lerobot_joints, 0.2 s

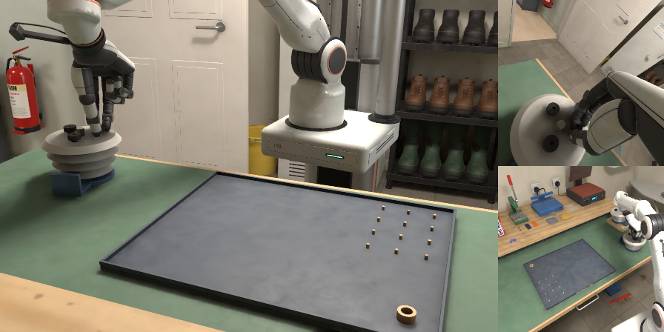R joints 17 40 66 -70 125 92, 590 -280 943, 1 -1 -100, -88 -48 0, 14, tips 19 44 177, 34 80 178, 9 80 178, -15 61 79, -31 60 72. Torso joints 440. Base. Camera 1359 528 1263, -81 -46 -36, -50 87 0
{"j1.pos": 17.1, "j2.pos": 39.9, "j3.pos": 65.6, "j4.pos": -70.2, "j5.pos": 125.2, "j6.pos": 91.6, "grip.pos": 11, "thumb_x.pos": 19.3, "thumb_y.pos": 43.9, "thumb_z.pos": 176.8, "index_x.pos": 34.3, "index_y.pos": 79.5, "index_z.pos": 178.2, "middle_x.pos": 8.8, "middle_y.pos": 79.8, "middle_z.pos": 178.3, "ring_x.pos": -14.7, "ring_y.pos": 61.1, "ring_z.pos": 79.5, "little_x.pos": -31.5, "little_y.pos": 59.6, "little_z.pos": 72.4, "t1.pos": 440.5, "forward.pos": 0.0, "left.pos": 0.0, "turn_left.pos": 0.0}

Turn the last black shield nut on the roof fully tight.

{"j1.pos": 17.2, "j2.pos": 40.0, "j3.pos": 65.5, "j4.pos": -70.2, "j5.pos": 125.5, "j6.pos": 91.7, "grip.pos": 12, "thumb_x.pos": 19.3, "thumb_y.pos": 42.9, "thumb_z.pos": 176.8, "index_x.pos": 34.3, "index_y.pos": 81.5, "index_z.pos": 178.2, "middle_x.pos": 8.8, "middle_y.pos": 81.8, "middle_z.pos": 178.3, "ring_x.pos": -15.1, "ring_y.pos": 61.6, "ring_z.pos": 79.1, "little_x.pos": -30.8, "little_y.pos": 59.5, "little_z.pos": 72.4, "t1.pos": 440.4, "forward.pos": 0.0, "left.pos": 0.0, "turn_left.pos": 0.0}
